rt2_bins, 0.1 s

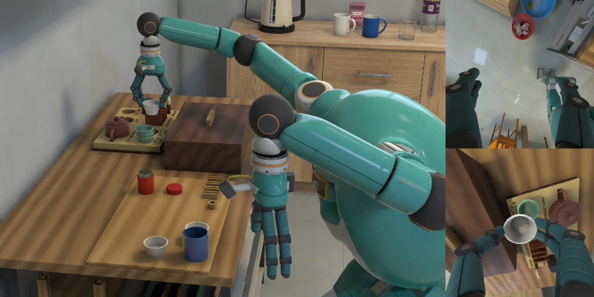R 498 -570 152, 0 1 -100, 84 -54 0, 46, tips 0 -32 145, 12 31 147, -12 31 147. L 424 454 243, 0 0 -100, 0 -100 0, 126, tips 0 75 145, 12 -74 147, -12 -74 147. Base. Camera 720 1471 876, -19 -90 -39, -98 21 0

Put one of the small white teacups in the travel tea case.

0 128 113 117 128 128 128 192 128 128 128 128 128 128 128 128 128 128 128 128 128 128 128 0 128 128 128 128 128 128 128 128 128 128 128 128
